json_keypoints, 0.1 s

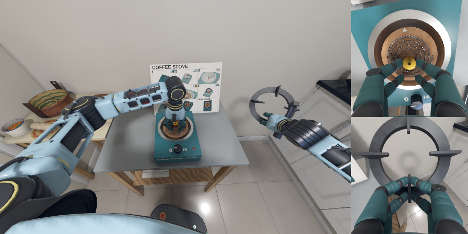R 579 -321 149, 81 -13 -58, -16 -99 0, 0, tips 18 -7 131, 19 7 130, -19 8 130, -19 -7 130. L 473 105 97, 0 0 -100, 15 -99 0, 22, tips 19 19 131, 19 -20 131, -19 -19 131, -19 20 131. Base. Head 14 48. Camera 131 18 560, 65 16 -74, 24 -97 0
{"right": {"points": [482.5, -305.6, 217.9, 580.9, -311.1, 148.8, 577.8, -330.8, 148.7], "thumb": [18.5, -7.4, 130.6], "index": [18.6, 7.4, 130.0], "middle": [-18.6, 7.8, 130.1], "ring": [-18.6, -6.9, 130.1]}, "left": {"points": [472.6, 105.0, 216.9, 476.2, 84.3, 96.9, 469.9, 126.2, 97.0], "thumb": [19.0, 18.9, 131.1], "index": [18.6, -19.6, 131.4], "middle": [-18.6, -18.6, 130.9], "ring": [-18.6, 19.6, 130.8]}, "base": [0.0, 0.0, 0.000], "head": [0.245, 0.837]}

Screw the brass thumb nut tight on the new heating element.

{"right": {"points": [481.8, -305.4, 218.3, 580.7, -310.7, 149.8, 577.5, -330.8, 149.7], "thumb": [18.5, 23.5, 108.7], "index": [18.6, -34.6, 90.0], "middle": [-18.6, -35.1, 89.1], "ring": [-18.6, 36.1, 88.1]}, "left": {"points": [473.5, 113.5, 216.4, 469.9, 101.6, 96.4, 477.9, 125.6, 96.4], "thumb": [19.0, 9.9, 127.1], "index": [18.6, -4.6, 125.4], "middle": [-18.6, -4.6, 125.9], "ring": [-18.6, 6.6, 125.8]}}
